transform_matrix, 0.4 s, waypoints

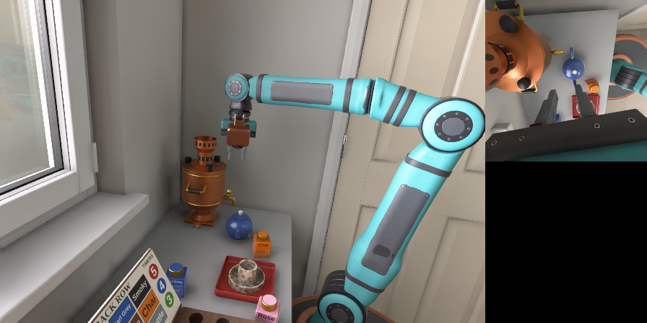R 470 62 284, 0 0 -100, -81 -59 0, 32. Camera -66 806 558, 54 -79 -30, -81 -58 8
matrix: 0.593 -0.805 -0.001 0.470 -0.805 -0.593 -0.003 0.062 0.002 0.003 -1.000 0.284; gripper: 0.032

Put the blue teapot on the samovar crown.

matrix: 0.421 -0.907 -0.002 0.439 -0.907 -0.421 -0.002 0.062 0.001 0.003 -1.000 0.183; gripper: 0.072
